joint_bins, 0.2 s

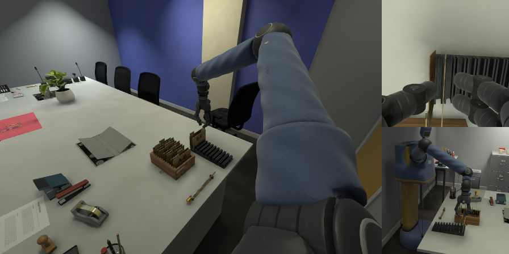R joints -47 127 14 75 -60 34 -81, 738 -790 945, -5 1 -100, -100 -8 5, 19, tips 0 -22 177, 15 20 178, -15 20 178. Torso joints 650. Base. Head -44 31. Camera 120 -72 1489, 61 -60 -52, -70 -72 0

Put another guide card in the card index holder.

126 126 127 126 132 128 125 32 128 128 128 128 128 128 128 128 128 128 128 128 128 128 128
